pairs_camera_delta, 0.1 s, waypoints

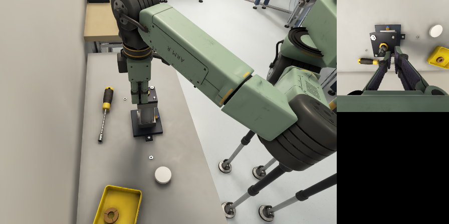R -82 -46 568, -8 62 78, 18 78 -60, 8. Base. Camera 584, 8 -62 -78

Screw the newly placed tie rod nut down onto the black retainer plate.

position x=+0 y=+0 z=+1 rotation rx=-2.3 ry=+17.7 rz=+22.2 grip=-1 | base forward=+0 left=+0 turn_left=+0.0
